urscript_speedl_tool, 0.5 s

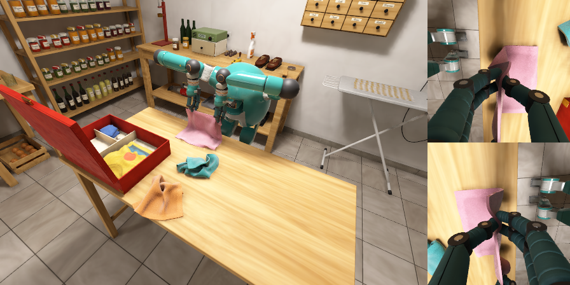R -90 578 1008, -2 100 -4, 51 5 86, 0, tips 0 -7 146, 12 4 146, -12 4 147. L 58 586 921, -2 100 -4, -51 -5 -86, 0, tips 0 7 146, 12 -3 148, -12 -4 147. Base. Camera 714, 3 63 78, 100 -5 0

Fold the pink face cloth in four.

speedl(in_tool([0.000, 0.011, -0.012, -0.02, 0.00, 0.00]), a=5) # right
rq_move(254) # right
set_thumb([0.000, 0.000, 0.000]) # right
set_index([0.000, 0.000, 0.000]) # right
set_middle([0.000, 0.000, 0.000]) # right
speedl(in_tool([0.001, -0.010, -0.012, 0.03, 0.00, 0.00]), a=5) # left
rq_move(255) # left
set_thumb([0.000, 0.000, 0.000]) # left
set_index([0.000, 0.000, 0.000]) # left
set_middle([0.000, 0.000, 0.000]) # left
set_base([0.000, 0.000, 0.000])
